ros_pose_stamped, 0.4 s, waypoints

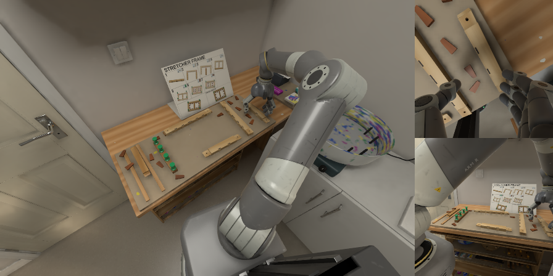R 567 -378 82, -2 -4 -100, -36 -93 5, 84, tips 0 -62 176, 30 46 178, 0 46 178, -30 48 178. Camera 11 130 691, 59 -22 -78, -35 -94 0
pose: {position: {x: 0.5670, y: -0.3784, z: 0.0818}, orientation: {x: 0.983, y: -0.181, z: -0.004, w: 0.022}}
gripper: {position: 0.0842}
thumb: {thumb_x: 0.0000, thumb_y: -0.0619, thumb_z: 0.1759}
index: {index_x: 0.0303, index_y: 0.0465, index_z: 0.1782}
middle: {middle_x: 0.0000, middle_y: 0.0456, middle_z: 0.1780}
ring: {ring_x: -0.0303, ring_y: 0.0481, ring_z: 0.1782}

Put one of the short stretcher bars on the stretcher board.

pose: {position: {x: 0.5721, y: -0.3847, z: 0.0797}, orientation: {x: 0.991, y: -0.132, z: -0.004, w: 0.022}}
gripper: {position: 0.0558}
thumb: {thumb_x: 0.0000, thumb_y: -0.0435, thumb_z: 0.1758}
index: {index_x: 0.0303, index_y: 0.0342, index_z: 0.1783}
middle: {middle_x: 0.0000, middle_y: 0.0333, middle_z: 0.1781}
ring: {ring_x: -0.0303, ring_y: 0.0358, ring_z: 0.1782}
